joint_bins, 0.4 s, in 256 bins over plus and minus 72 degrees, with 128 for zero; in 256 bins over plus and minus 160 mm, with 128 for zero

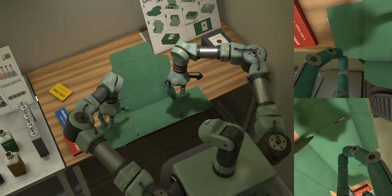R joints 100 27 -100 86 -99 98 82, 519 -101 923, -15 17 -97, -55 80 22, 72, tips 0 -115 124, 7 4 147, -7 4 147. L joints 105 26 -118 83 -110 103 -48, 542 221 883, -11 24 -97, 37 -89 -26, 74, tips 0 117 122, 8 -4 147, -7 -4 146. Torso joints 298. Base. Camera -363 394 2262, 56 -22 -80, -42 -90 -4

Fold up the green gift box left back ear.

125 122 133 132 117 120 189 130 128 128 128 128 128 128 128 128 128 126 138 127 125 129 129 141 132 128 128 128 128 128 128 128 128 128 128 128 128 128
